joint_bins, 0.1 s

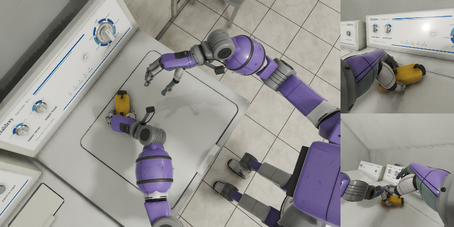R joints 84 26 -29 89 76 -60 15, 622 -24 212, 7 70 -71, 82 37 44, 36, tips 41 36 123, 22 92 126, 4 84 129, -13 77 123. L joints 108 29 -94 79 32 -58 118, 721 108 27, 41 -34 -84, -77 -63 -12, 46, tips 16 -15 124, 21 -76 125, 4 -76 124, -13 -75 122. Torso joints 426. Camera 462 148 948, 11 -16 -98, -82 -58 0

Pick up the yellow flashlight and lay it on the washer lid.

128 128 128 128 128 128 128 93 122 142 116 129 134 123 128 139 120 127 142 118 128 128 128 128 128 128 128 84 128 128 128 128 128 128 128 128 128 128 128 128 128
